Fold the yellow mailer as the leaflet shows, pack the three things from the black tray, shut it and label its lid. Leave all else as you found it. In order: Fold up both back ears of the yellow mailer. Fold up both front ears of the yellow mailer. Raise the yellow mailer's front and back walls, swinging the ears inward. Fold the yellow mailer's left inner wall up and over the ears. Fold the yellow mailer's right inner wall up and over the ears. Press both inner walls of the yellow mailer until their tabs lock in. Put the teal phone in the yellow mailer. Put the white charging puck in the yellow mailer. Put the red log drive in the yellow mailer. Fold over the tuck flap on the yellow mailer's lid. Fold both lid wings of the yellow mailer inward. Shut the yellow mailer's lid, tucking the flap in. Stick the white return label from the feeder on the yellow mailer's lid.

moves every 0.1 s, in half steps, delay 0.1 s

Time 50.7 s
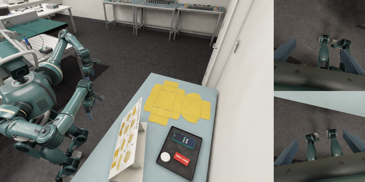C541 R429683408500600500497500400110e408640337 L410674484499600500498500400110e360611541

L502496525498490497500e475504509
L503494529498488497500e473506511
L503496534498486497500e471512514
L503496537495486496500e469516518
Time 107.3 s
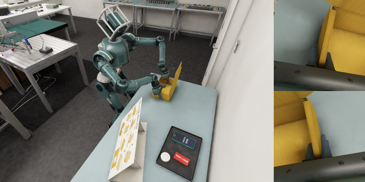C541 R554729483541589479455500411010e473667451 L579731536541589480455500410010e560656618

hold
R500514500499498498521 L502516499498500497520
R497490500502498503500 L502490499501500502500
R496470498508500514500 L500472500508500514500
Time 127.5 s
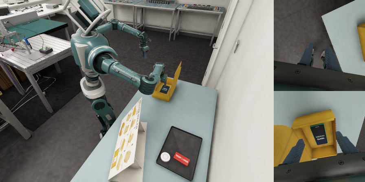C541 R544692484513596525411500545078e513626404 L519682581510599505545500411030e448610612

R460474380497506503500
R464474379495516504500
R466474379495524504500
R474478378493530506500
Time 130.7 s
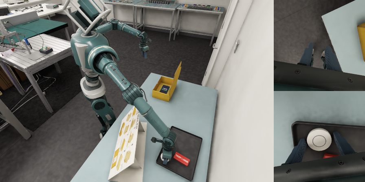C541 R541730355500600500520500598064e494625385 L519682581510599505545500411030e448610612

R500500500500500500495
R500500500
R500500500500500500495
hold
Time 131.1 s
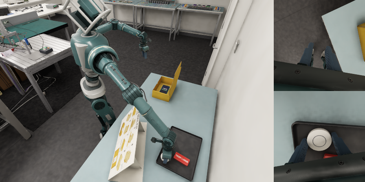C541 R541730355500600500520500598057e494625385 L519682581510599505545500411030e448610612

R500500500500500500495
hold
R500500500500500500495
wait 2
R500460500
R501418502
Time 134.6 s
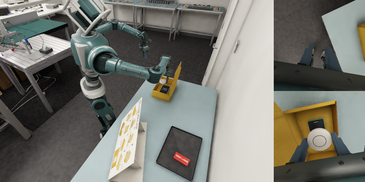C541 R559699509499600500409499541056e526633443 L519682581510599505545500411030e448610612

R556564580
R540588555
R522600527
R510594507
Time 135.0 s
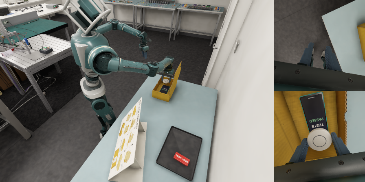C541 R567715522499600500409499541056e522640465 L519682581510599505545500411030e448610612

R503576497
R501556496
R501530498
hold
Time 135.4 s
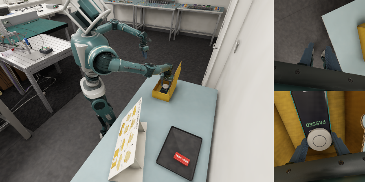C541 R567727521500600500409500541056e518646471 L519682581510599505545500411030e448610612

R501500498
hold
hold
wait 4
R502500499500500500516
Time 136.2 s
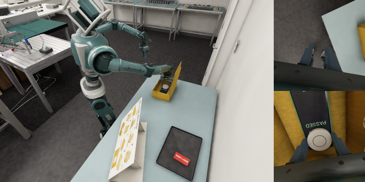C541 R567727521500600500409500541056e518646471 L519682581510599505545500411030e448610612

hold
R500500500
hold
hold
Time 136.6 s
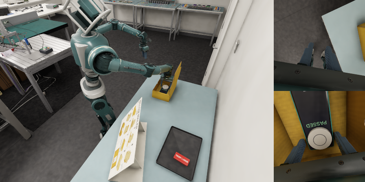C541 R568727521500600500409500541072e518646471 L519682581510599505545500411030e448610612

hold
R500470500
R500418500
R495384489
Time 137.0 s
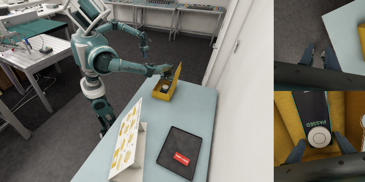C541 R568720521500600500409500541072e521642467 L519682581510599505545500411030e448610612

R481384470
R461406442
R443434416
R434458396499500502493
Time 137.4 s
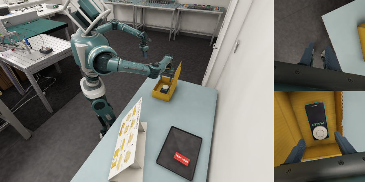C541 R560700510501600500409501541072e526633445 L519682581510599505545500411030e448610612

R430468389
R433470386501504502500
R439472384502508501500
R446472380502516501500
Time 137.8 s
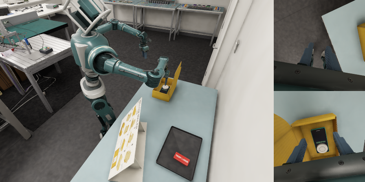C541 R547693487501600501410501544065e520629417 L519682581510599505545500411030e448610612

R454470378504526499500
R461470376504534499500
R469470374506536498500
R479474371505538496500
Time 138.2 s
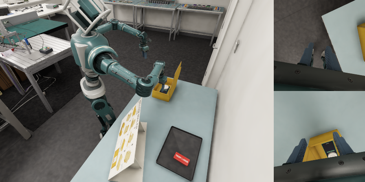C541 R538686461504600504422500562065e504622392 L519682581510599505545500411030e448610612

R489480370505538496500
R505488370505542495500
R519496368504548493500
R530502369504552493500e424476465
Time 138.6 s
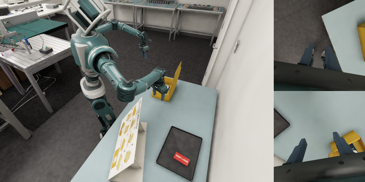C541 R538683434510599506445500583065e482613378 L519682581510599505545500411030e448610612

R537506371504552493500e437486476
R544506374504552491500e452488484
R544508374501552489500e464488489
R541510372501550489500e478494494
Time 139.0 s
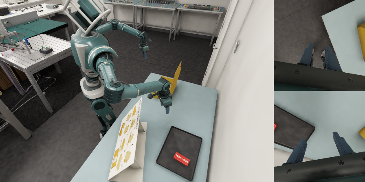C541 R547685407518598504480500598065e472610374 L519682581510599505545500411030e448611612

R542512374501550489500e489498497
R542520376499550490500e500500500
R539536381497550490500e516506504
R539550385495552491500e529510508
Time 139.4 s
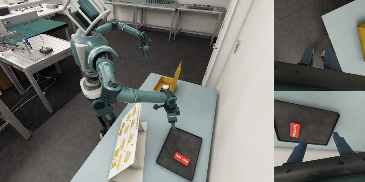C541 R555689381525597496516500599065e472611374 L519682581510599505545500411030e448610612

R537562388495552489500e545516512
R536568397495550489500e554522516
R534568405495548491500
R526550430496536493500
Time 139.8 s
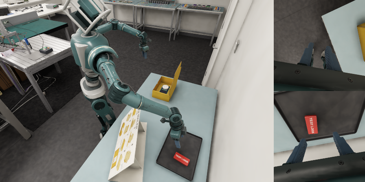C541 R562702358528595484551500586065e482615378 L519682581510599505545500411030e448610612

R512526468
hold
hold
hold
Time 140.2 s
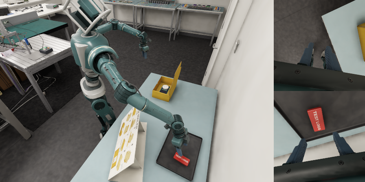C541 R564705354528594480557500582065e485617379 L519682581510599505545500411030e448610612

hold
hold
R501502502
hold
R501502502
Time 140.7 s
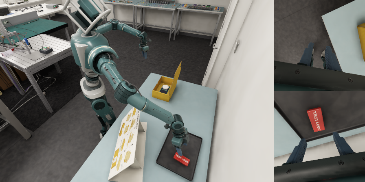C541 R564706354528594480557500582065e485617379 L519682581510599505545500411030e448610612

hold
hold
R498546499500502500500
R499588496500504500500
R506598492
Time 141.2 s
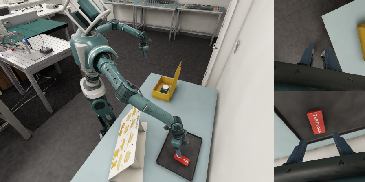C541 R563715354528594480558500581065e490620382 L519682581510599505545500411030e448610612

R512580490
R512560490
R510544491
R507524494
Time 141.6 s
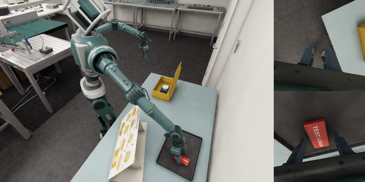C541 R566729352528594480558500581065e498631389 L519682581510599505545500411030e448610612

hold
hold
R500500500500502500495
hold
